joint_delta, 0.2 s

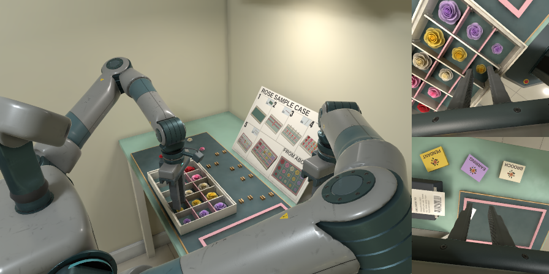R joints 131 35 -126 92 -58 81 -39, 627 -256 173, 0 0 -100, -99 13 0, 34. L joints 117 33 -108 133 -75 73 41, 422 118 57, 0 0 -100, -80 -60 0, 30. Torso joints 528. Base. Camera 76 -582 727, 48 73 -49, 82 -57 -5

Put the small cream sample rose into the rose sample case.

R499499500500500500500500 L516547504469528533424500 B500500500
